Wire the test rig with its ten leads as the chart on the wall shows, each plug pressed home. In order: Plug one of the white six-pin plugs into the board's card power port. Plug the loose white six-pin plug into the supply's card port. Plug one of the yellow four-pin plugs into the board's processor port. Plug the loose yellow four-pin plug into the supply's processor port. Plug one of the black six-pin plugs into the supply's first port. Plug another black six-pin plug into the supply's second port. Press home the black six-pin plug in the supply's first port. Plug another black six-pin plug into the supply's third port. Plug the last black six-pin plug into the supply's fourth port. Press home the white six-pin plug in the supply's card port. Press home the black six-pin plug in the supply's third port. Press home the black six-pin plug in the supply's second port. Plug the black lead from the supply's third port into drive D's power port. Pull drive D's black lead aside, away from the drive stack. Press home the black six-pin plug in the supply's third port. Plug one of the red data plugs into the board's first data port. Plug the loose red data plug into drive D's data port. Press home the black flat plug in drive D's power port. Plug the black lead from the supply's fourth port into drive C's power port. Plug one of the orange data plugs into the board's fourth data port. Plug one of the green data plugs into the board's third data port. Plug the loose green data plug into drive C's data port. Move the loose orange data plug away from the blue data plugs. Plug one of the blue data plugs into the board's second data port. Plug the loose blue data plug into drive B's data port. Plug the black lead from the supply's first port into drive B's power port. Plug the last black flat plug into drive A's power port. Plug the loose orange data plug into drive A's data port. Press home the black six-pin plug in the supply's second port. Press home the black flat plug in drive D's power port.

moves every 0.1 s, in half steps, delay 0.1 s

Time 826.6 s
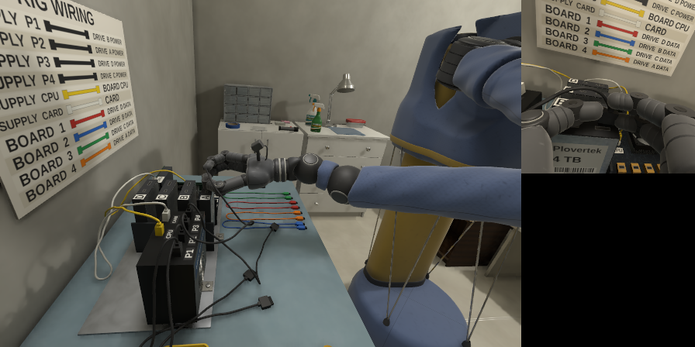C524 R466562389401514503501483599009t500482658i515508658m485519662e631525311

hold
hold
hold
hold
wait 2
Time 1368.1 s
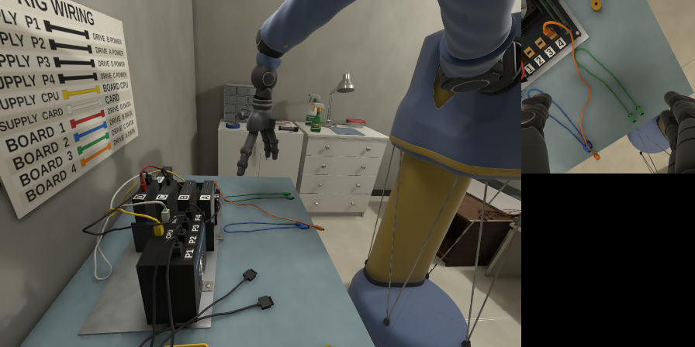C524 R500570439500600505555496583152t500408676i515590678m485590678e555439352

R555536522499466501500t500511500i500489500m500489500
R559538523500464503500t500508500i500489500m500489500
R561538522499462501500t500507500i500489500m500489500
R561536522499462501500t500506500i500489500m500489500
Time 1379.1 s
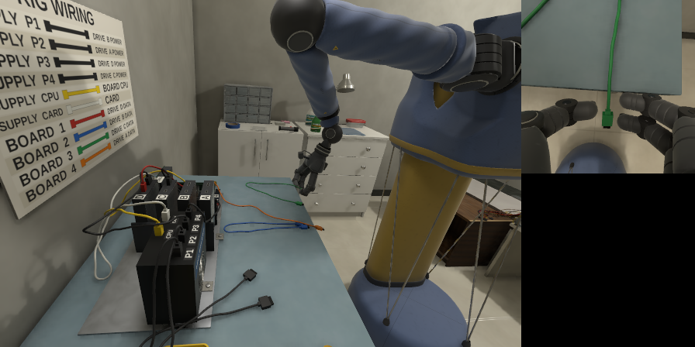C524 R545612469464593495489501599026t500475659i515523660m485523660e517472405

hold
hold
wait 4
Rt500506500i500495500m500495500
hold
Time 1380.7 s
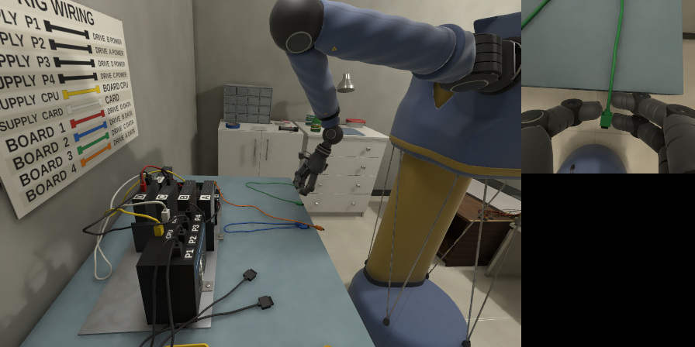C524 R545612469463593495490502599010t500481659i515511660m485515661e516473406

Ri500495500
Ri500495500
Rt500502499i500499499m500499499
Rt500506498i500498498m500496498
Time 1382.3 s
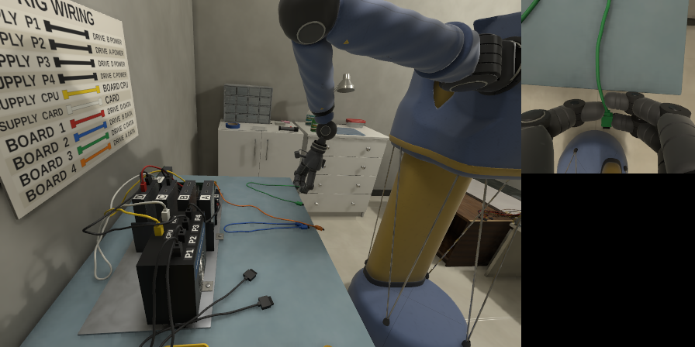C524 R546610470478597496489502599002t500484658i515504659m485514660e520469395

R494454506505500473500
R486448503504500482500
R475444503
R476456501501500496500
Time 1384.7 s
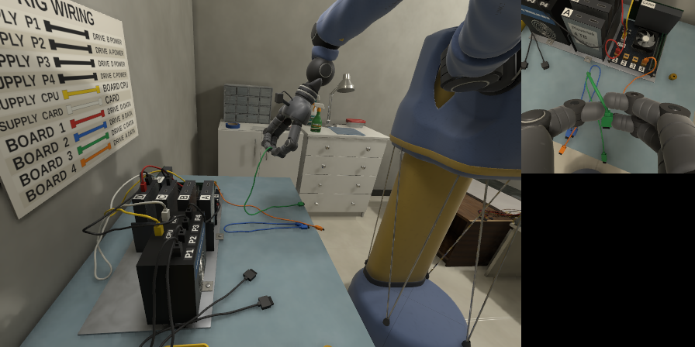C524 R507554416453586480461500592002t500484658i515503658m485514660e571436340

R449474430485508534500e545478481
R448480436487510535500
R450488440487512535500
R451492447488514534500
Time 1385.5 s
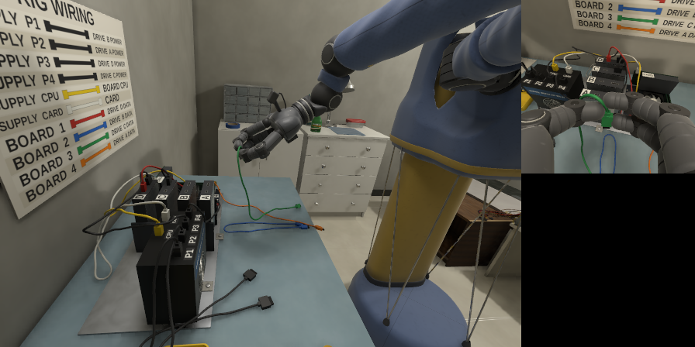C524 R486548391419554477474502596002t500485658i515503658m485514660e597448320

R475498477495510521500
R476498478497510520500
R476496478497510520500
R472498477495510521500
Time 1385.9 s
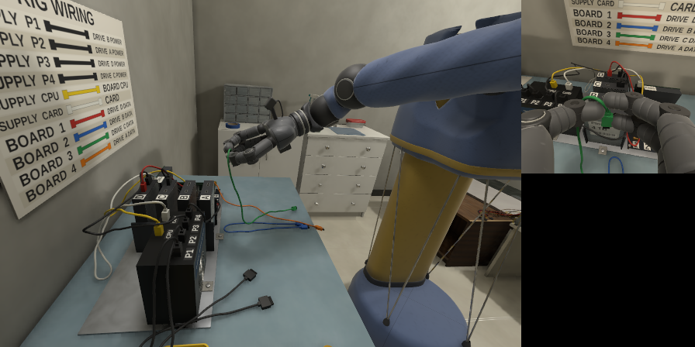C524 R479548385411542480479502598001t500485658i515503658m485514660e616474308

R466504474497510523500
R465508476497510523500e540600498
R468522481497508520500e516590504
R469536494497506514500
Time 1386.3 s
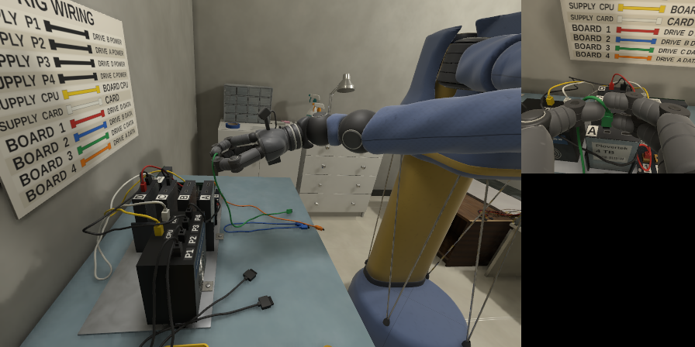C524 R472549379406529485485502599001t500485658i515503658m485514660e627494306

R472546505
R477544511500502506500
R489528508
hold
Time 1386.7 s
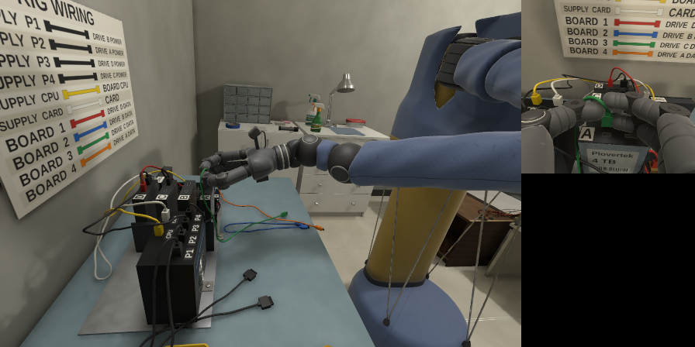C524 R466559379404524487487502599001t500485658i515503658m485514660e626509308

hold
R503496503
hold
hold
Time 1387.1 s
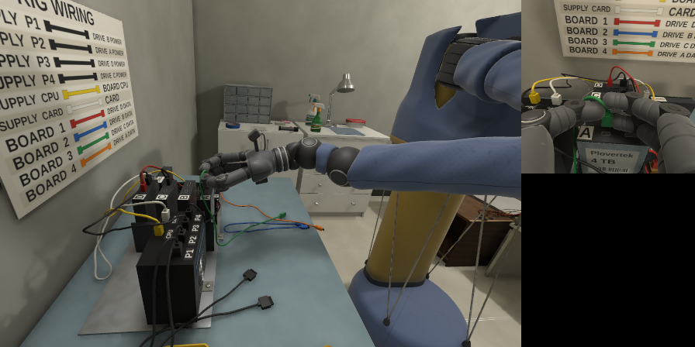C524 R466559379404524487487502599001t500485658i515503658m485514660e625511309

R500498503
hold
hold
hold
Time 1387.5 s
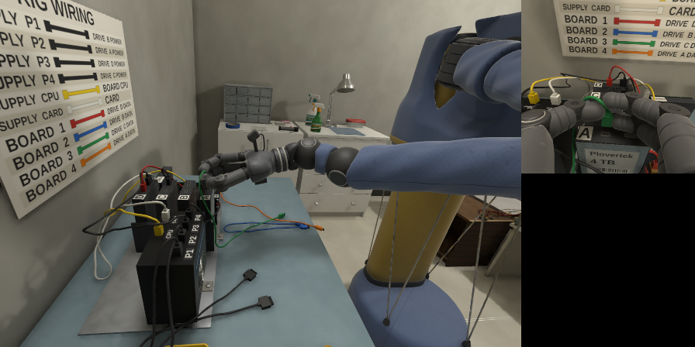C524 R466560380404524487487502599001t500485658i515503658m485514660e625511309

hold
hold
hold
hold
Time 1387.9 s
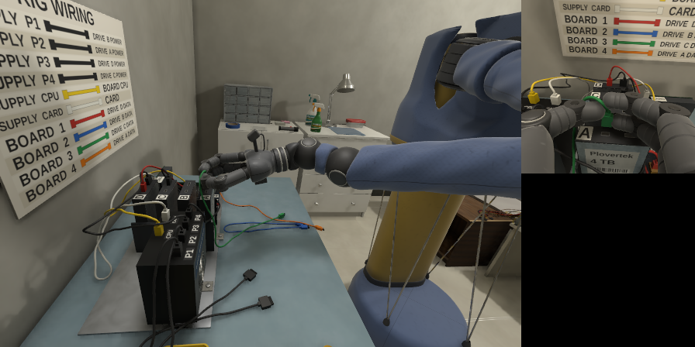C524 R466559380404524487487502599001t500485658i515503658m485514660e625511309

hold
hold
R501502501504502496500
R503508500507502493500e499474496
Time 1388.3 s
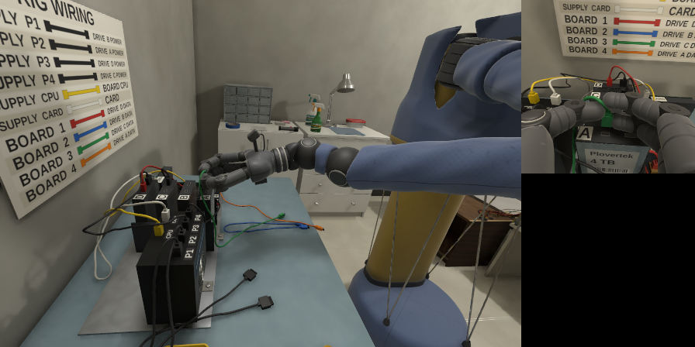C524 R466560380404524487487502599001t500485658i515503658m485514660e625511309

R504506499506502494500
hold
hold
hold
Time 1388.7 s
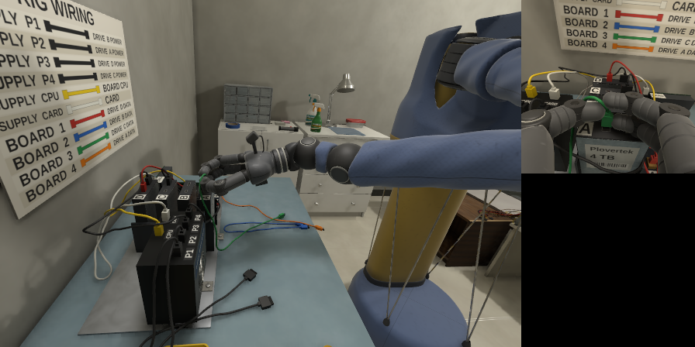C524 R466561379405528489488498599001t500485658i515503658m485514660e625508308

hold
hold
R503494503
hold
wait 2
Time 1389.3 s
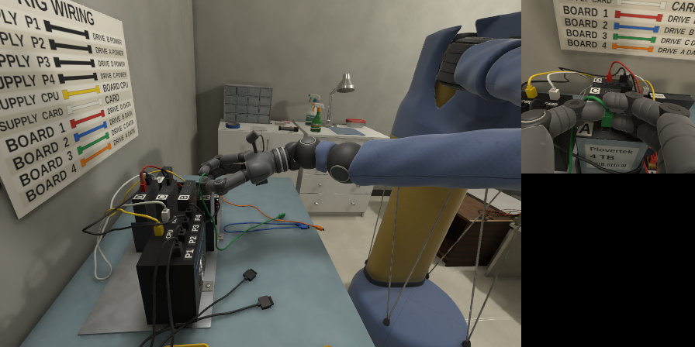C524 R466561379405528489488498599001t500485657i515503658m485514660e625507308

R501500501501500501500t500509495i500495497m500490495
R503502500503500500500
R504504501
R503502503m500489495
R501502504
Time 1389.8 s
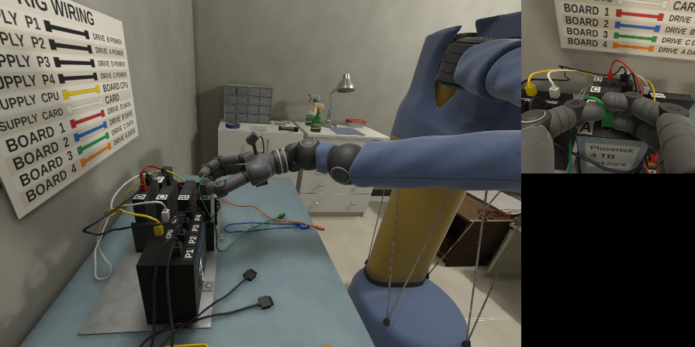C524 R466562379405528490488497599001t500485657i515502658m485514660e626508308

R501504504
R501504501
R501504501
hold
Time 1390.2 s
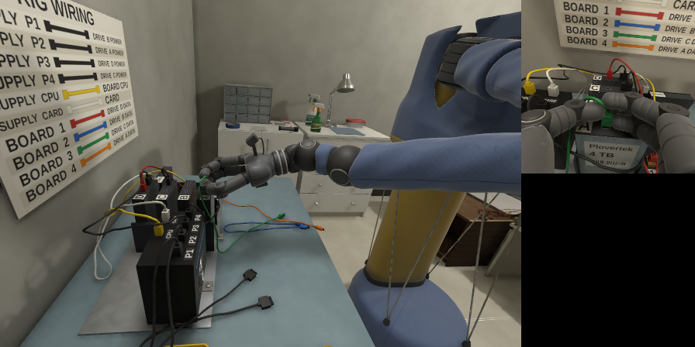C524 R466563379405528490488497599001t500485657i515502658m485514660e626509308

hold
R503504500
hold
R501506501
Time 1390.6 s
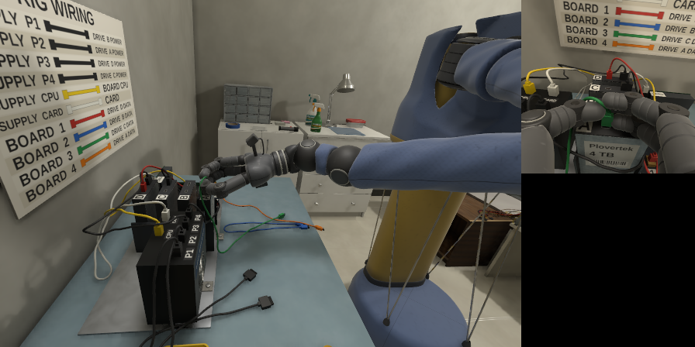C524 R466563379405528490488497599001t500485657i515502657m485514661e626509308

hold
R501506501
hold
R501506501
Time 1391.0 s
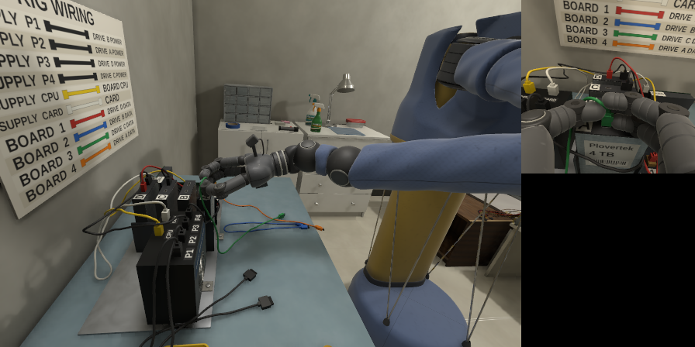C524 R466563379405528490488497599000t500485657i515502657m485514661e626509308

hold
hold
R503502500t500509496i500496498
R501500501t500505498i500501500m500494497
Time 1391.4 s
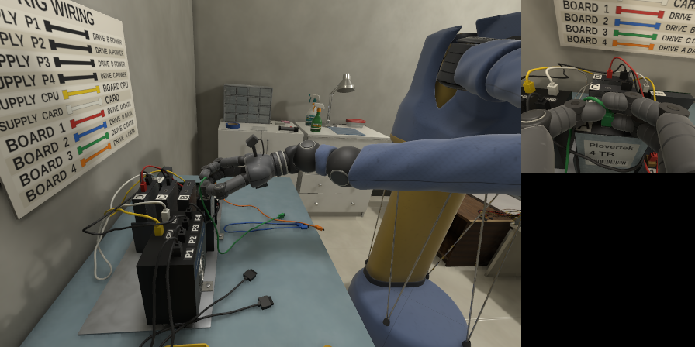C524 R466563379405528490488497599000t500485657i515502657m485514661e626509308

R501498501t500498500i500511502m500501498
Rt500493501i500518502m500506499
R503496503t500492502i500517502m500506500
R504494504t500493502m500505500
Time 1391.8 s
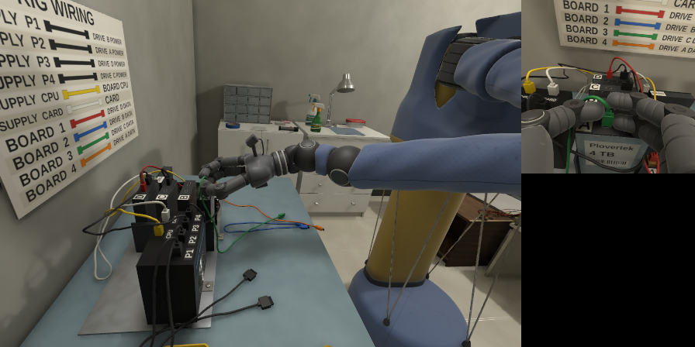C524 R466563379405528490488497599009t500483658i515511659m485517660e626509308

R514492506i500504500m500502500
R528494506t500499500i500501500
R537490506t500501499e521498496
R540482506e523490495
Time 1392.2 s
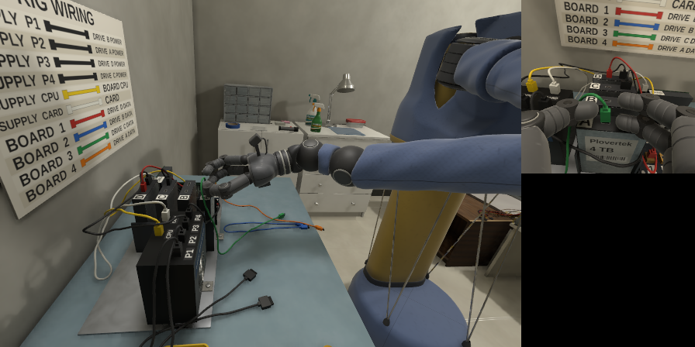C524 R469563380405528489488497599023t500476659i515521660m485521660e628510308

R544460508e530470490
R545442506e531454489
R531456506e518464493
R511482503e506484497
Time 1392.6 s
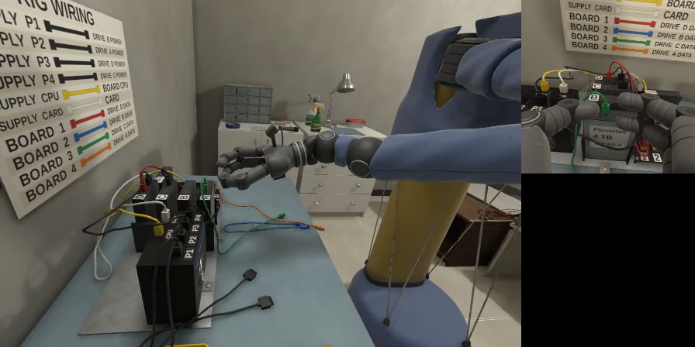C524 R478555381405528489488497599022t500477658i515521660m485521660e635503306

R500496503
hold
Rt500500501m500500501
Rt500492508i500508507m500508507
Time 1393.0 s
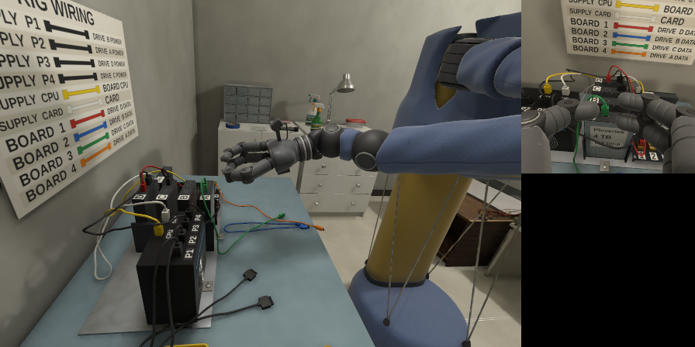C524 R479554381405528490488497599022t500477658i515521660m485521660e636501305

Rt500474518i500529518m500529518
Rt500451519i500547519m500547519
Rt500446510i500553510m500553510
hold
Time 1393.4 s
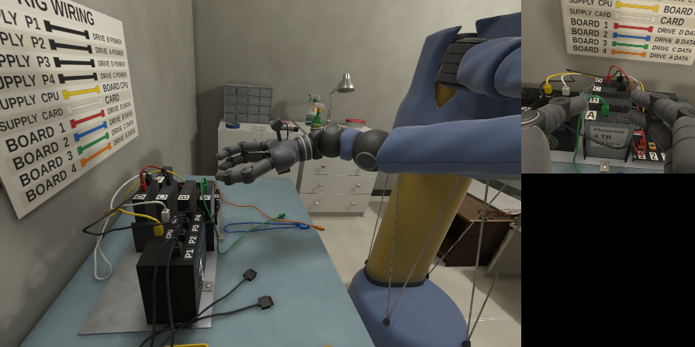C524 R479553381405528489488497599077t500450677i515549678m485549678e636501305

Rt500478496i500520497m500520497
Ri500510497m500510497
hold
Rt500503499i500497499m500497499
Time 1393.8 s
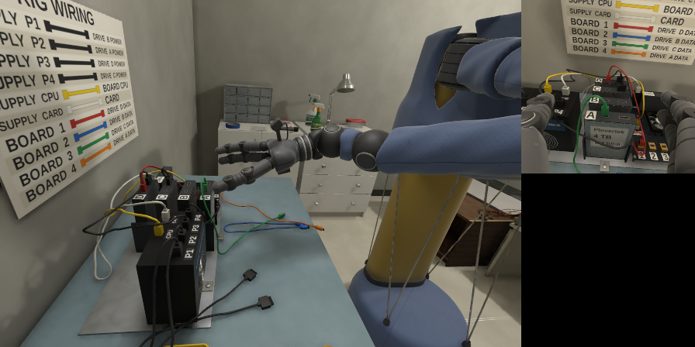C524 R479553381405528490488497599152t500410677i515587679m485587679e636501305

R503492500503498489500t500512500i500488500m500488500
R504486499505494479500t500512500i500488500m500488500
R506482497505492473500t500511500i500488500m500488500
R506482494506492472500t500507500i500488500m500489500e430338518
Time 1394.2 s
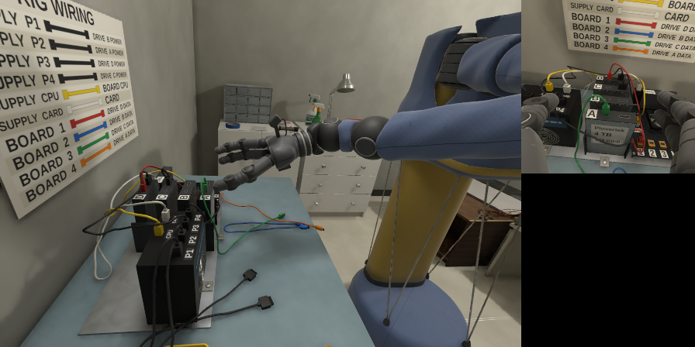C524 R479553380407535488486496599136t500419677i515578678m485578678e632490305

R506482492506492472500t500506500i500488500m500488500e429342527
R506482492509490469500t500505500i500488500m500488500
R504480490510488465500t500507500i500488500m500488500
R506478489510488462500t500508499i500488500m500488500
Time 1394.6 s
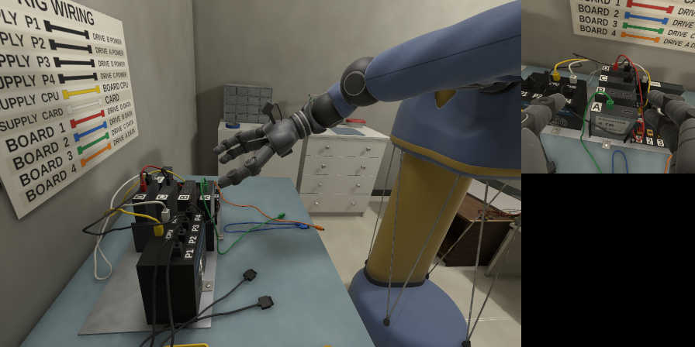C524 R480550379416553486480494598113t500428677i515564678m485564678e620459310

R506478492510488462500t500509499i500488500m500488500e443388550
R506478492513488462500t500509500i500488500m500488500e451410547
R506480492515488463500t500509500i500488500m500488500e461430541
R506482492515488463500t500510500i500488500m500488500e463452533
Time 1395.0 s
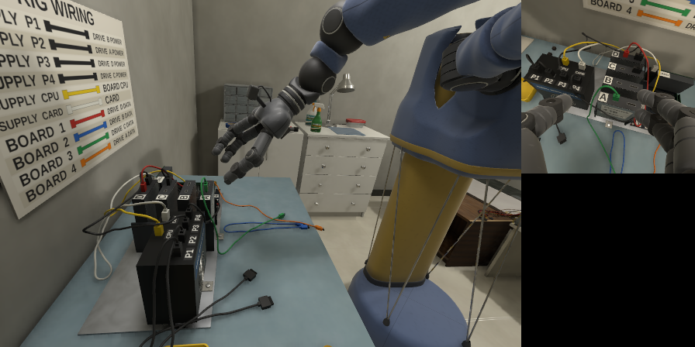C524 R482547376434574485470492595088t500438676i515549678m485549678e610435319

R502482493516488465500t500510500i500488500m500488500e461468529
R499484496517486466500t500511500i500488500m500488500
R497486497519486468500t500512500i500488500m500488500
R497488497519484468500t500512500i500488500m500488500
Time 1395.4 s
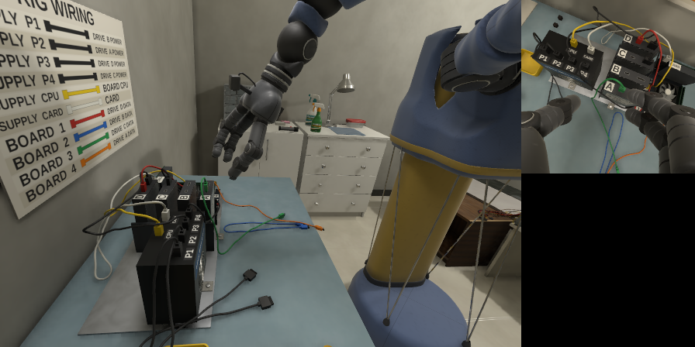C524 R483545374456589490459490591061t500451677i515534678m485534678e604427325

R494490497519484471500t500512500i500495500m500495500
R489496503519482473500t500512500i500496500m500495500
R486500505520478475500t500512500i500498500
R481506510520476478500t500501499i500497499m500497499
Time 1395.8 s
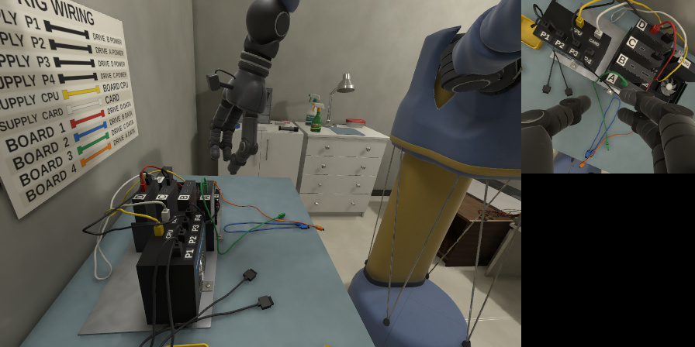C524 R481544374477597499446488583036t500466677i515525678m485525678e596426329

R477510514519474482500t500505498i500493498m500494498
R473516518516470485500t500501500i500499500m500499500
R469520522516468487500t500508499i500497499m500496499
R467522524516468490500t500512497i500493498m500493498e450548509
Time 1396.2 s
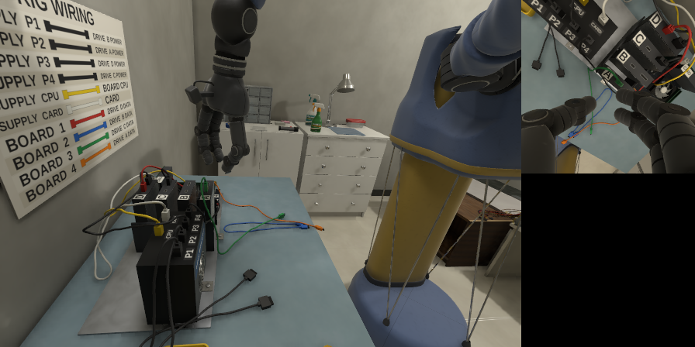C524 R477547376490599511428486568025t500473675i515520677m485520677e586433331

R467522524516468490500t500501501i500503501m500503501
R476514518511476494500t500498502
R490504510504488499500
hold
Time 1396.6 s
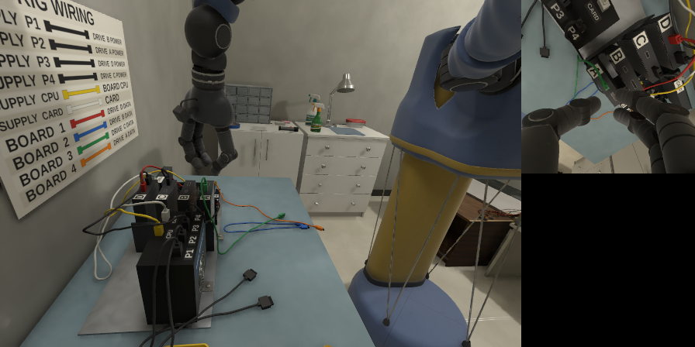C524 R470552381494598520414485549021t500477676i515520678m485520678e578442332

hold
hold
hold
hold
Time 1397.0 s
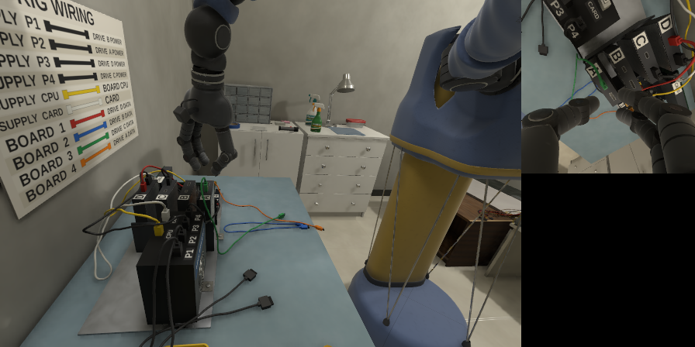C524 R470551381494598520414485548024t500476677i515523678m485523678e578442332

hold
R504514499t500501500i500499500m500499500
R506530497501502499500t500505499i500497499m500496499
R503530497t500502500i500498500m500498500
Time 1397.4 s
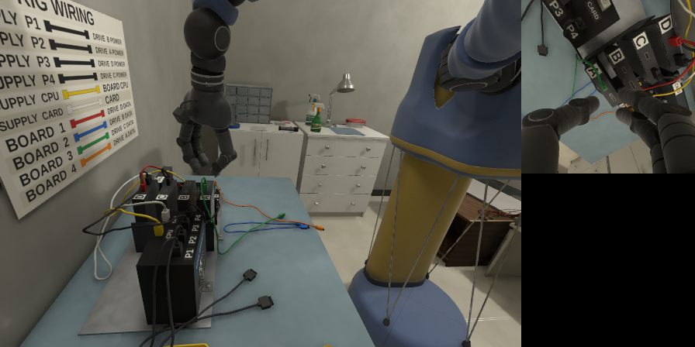C524 R470553381494598520414485548024t500476677i515523678m485522678e578443331

R501522499t500505499i500496499m500496499
R503516500t500499500i500500501m500501500
R504512501m500501500
R503506503
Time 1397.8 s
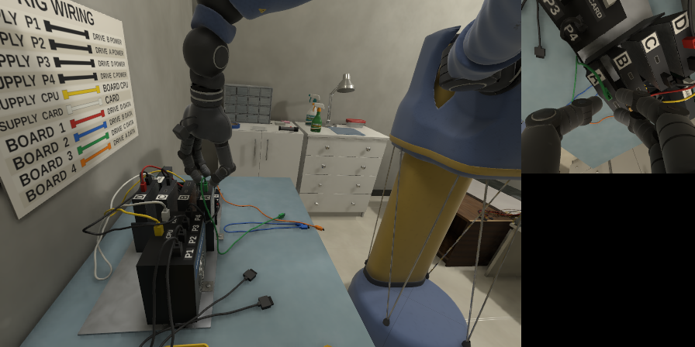C524 R470559380495598521414485549016t500480676i515519678m485519678e577447331

hold
hold
hold
Rt500504500i500494499m500496500
hold
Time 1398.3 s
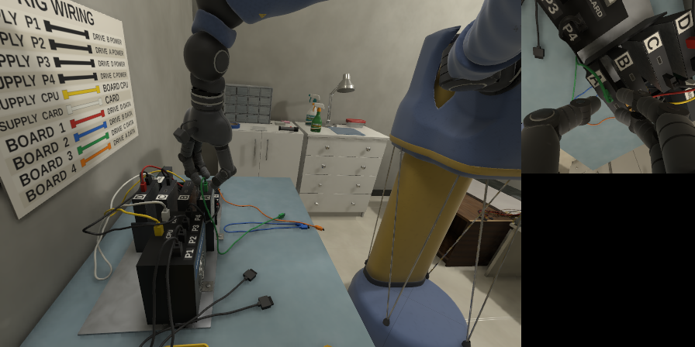C524 R470560380495598521414485549020t500478676i515521679m485520678e577448331

Rt500504500i500494499m500496500
Rt500504500i500495500m500496500
Rt500504500i500496500m500496500
Rt500504500i500496500m500496500
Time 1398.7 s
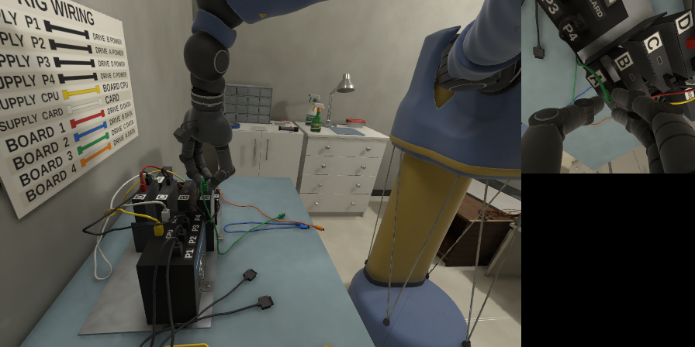C524 R470560380495598521414485549008t500484676i515513678m485515678e577448331

Rt500504500i500495500m500496500
Rt500504500m500496500
Rt500499500i500501500m500495500
Ri500501500m500495500
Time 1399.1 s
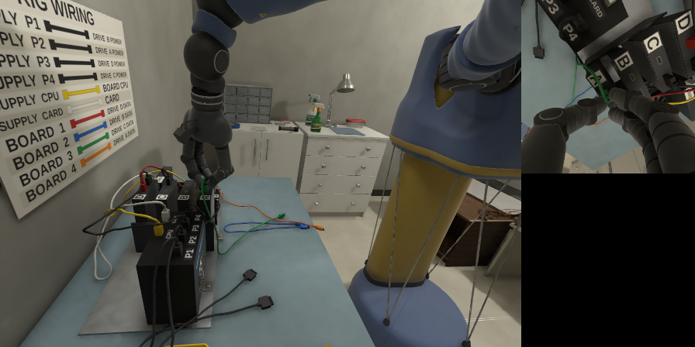C524 R470560380495598521414485549000t500488677i515510679m485511678e577448331

Rt500504498i500496498m500499499
Rt500508497i500493497m500498498
Ri500493498
hold
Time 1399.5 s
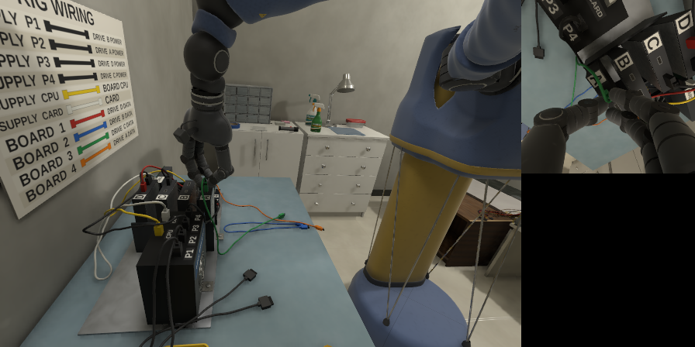C524 R470560380495598521414485549000t500489675i515510678m485507677e577448331

hold
Rt500505498
Ri500493497m500499500
hold
Rt500506498
hold
Ri500492497m500499499
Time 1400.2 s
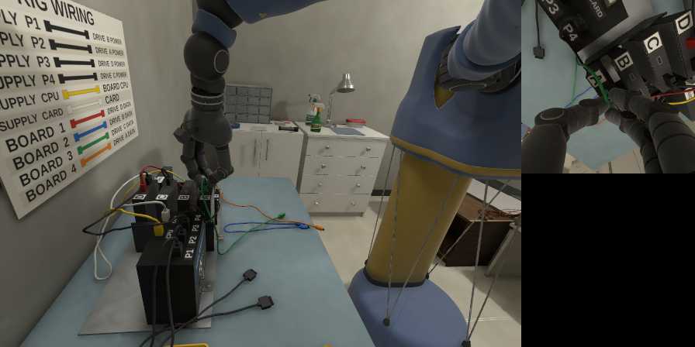C524 R470560380495598521414485549000t500490675i515510678m485506676e577448331

R501498504t500506497m500498499
R503498506499500501500
hold
R501496504500500503500t500507497i500491496
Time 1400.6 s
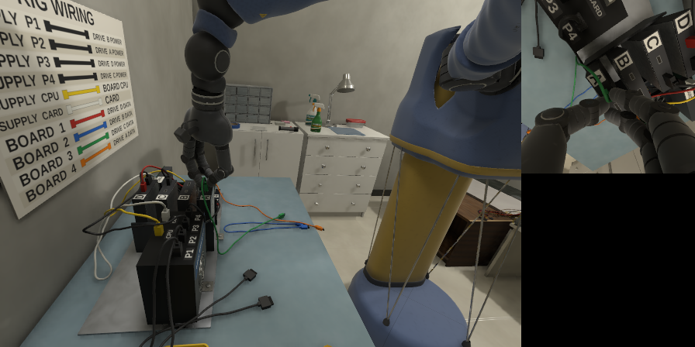C524 R470560380494598520414485549000t500490675i515510678m485505676e577448331

R501496504
R503496506
hold
R503498506
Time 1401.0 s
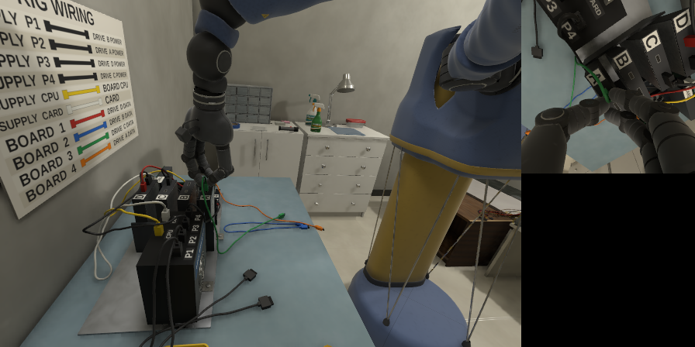C524 R470560381493598520414484549000t500491675i515510678m485505676e578448330

R503498506500500503500
hold
hold
hold
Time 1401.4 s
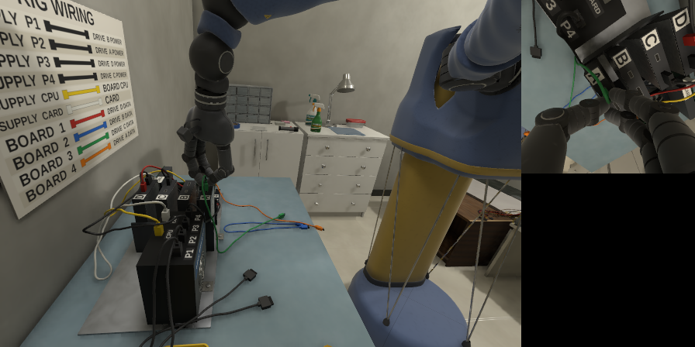C524 R470560381492598520414483549000t500491675i515510678m485505676e578448330

hold
R501492501t500509496i500490496m500497499
R503484503t500515493i500485494m500492497
R506468503t500514494i500486494m500493497
R510456504497502500500t500509496i500490496m500496498
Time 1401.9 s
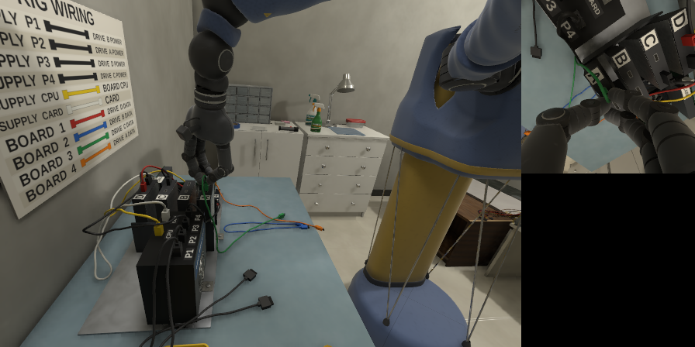C524 R470559381492598520414483549000t500493675i515508677m485505676e579448330

R521456507492514500500t500505498i500493497m500499499e496458518
R528466514487526501500t500501500i500496499m500501501e491448525
R532476519483532503500t500501500i500497499m500501501e491452525
R534484517482532504500t500501500e493460521
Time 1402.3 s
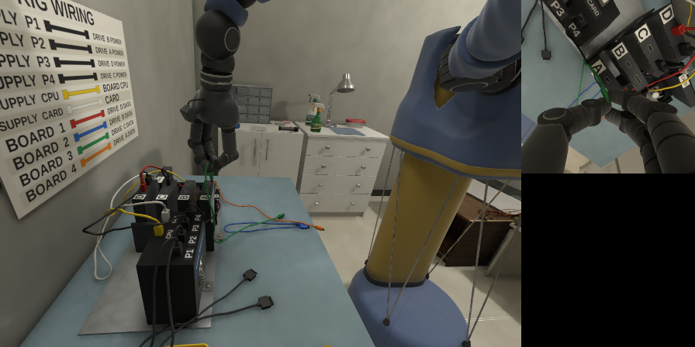C524 R474551382493599516420485558000t500493675i515507678m485506676e580439332

R534490517483532505500i500496499e496466518
R534490517483534505500m500499500
R534490517483534505500
R534488517484532507500t500502499
